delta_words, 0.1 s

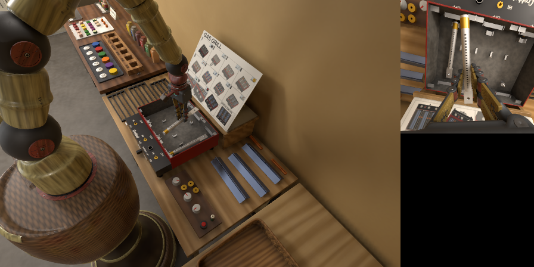R -82 757 703, 2 100 -1, -73 2 68, 16. Base. Camera 946, 0 78 62, 100 0 0

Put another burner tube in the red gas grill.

R left 23 down 33 away 38 tipaway 1 cw 9 close 8 B500500500
